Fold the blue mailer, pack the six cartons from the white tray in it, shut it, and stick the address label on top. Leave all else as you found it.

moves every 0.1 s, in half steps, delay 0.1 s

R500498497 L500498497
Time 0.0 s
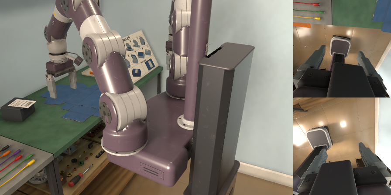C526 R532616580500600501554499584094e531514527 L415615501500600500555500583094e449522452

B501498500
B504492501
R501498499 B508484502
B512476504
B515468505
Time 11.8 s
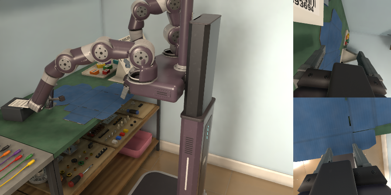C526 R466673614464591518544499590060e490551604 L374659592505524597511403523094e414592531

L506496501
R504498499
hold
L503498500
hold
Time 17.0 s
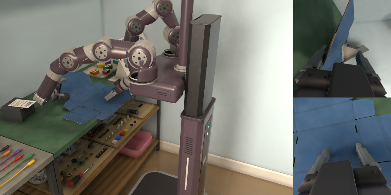C526 R442677620433567532544500590079e483569602 L382656609518519596533407513087e415593542

L532466489504524530500
L538468487504524533496
L541472484502524532500
L543474483502524532495
L545476482502524532500
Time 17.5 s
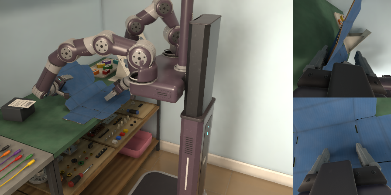C526 R442677620433567532544500590079e483569602 L389649605529522593557418502080e415583541

L547478482501522533495
L550484480501522533500
L552490478501524533496
L554494477501524530500
L554496477501522530496
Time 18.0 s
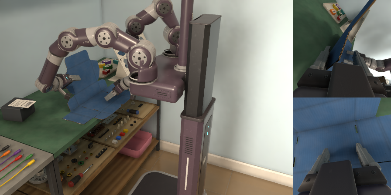C526 R442677620433567532544500590079e483569602 L402644599540531586579441485067e417571540

L554502477500520531500
L555508476501520533497
L557514475501518533500
L557518475502518534500
L557524475502516534500
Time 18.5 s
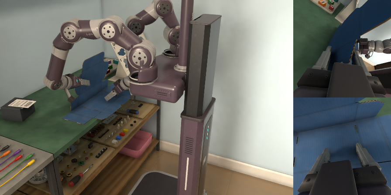C526 R442677620433567532544500590079e483569602 L416646592542542580590467471061e422561539

L557532475502516534500
L557540475501516533500
L555540476500514531500
L536526484499508521500
L509506498
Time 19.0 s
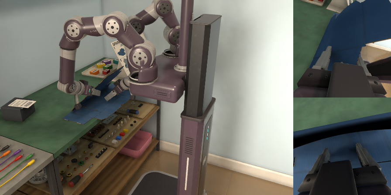C526 R442677620433567532544500590079e483569602 L429655585537552577591496459061e426559537

L466480515498502501497
L429462527497500500500
L405468529496494498500
L403488527496490495500
L417506518497488493500
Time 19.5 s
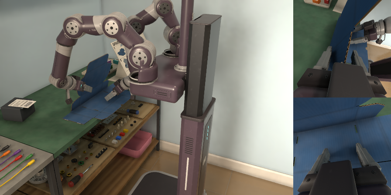C526 R442677620433567532544500590079e483569602 L415651590536554576592496460058e425557538

L433516513494486492500
L447520507494486492500
L455520505495486494497
L460520504495486494500
L459520500493488495494
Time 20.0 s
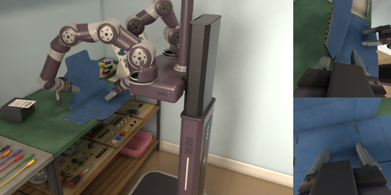C526 R442677620433567532544500590079e483569602 L399655592532556577595487470055e420565539

L455520470493494501500
L449520441494500508480
R505508503 L446518430491506515500
R505506503 L447518438490510519471
L450516461488510523500
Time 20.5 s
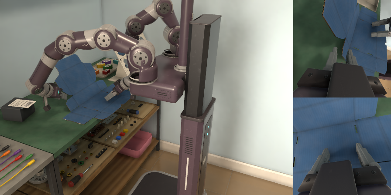C526 R442677620433567532543500590079e483569602 L386660581528562573595490471015e416573534

L457512486486510524500
L474506500490506516500
L493502503495502507500
hold
hold
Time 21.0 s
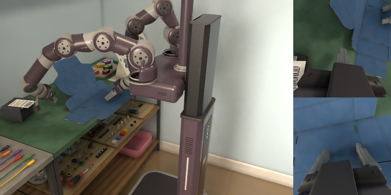C526 R442677621433567532544500590079e483569602 L378663578524570567594500466000e415575533

B500503500
B500513500
R504506499 B499528500
B498542500
B497552500
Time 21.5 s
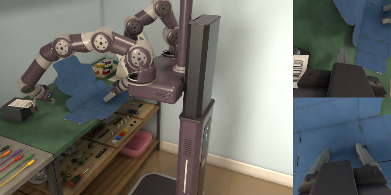C526 R440677615433567532544500590079e480569597 L376663573524571566594500466000e413575528

R501506494 B497558500
B497559499
B497556499
B497549500
B498538500
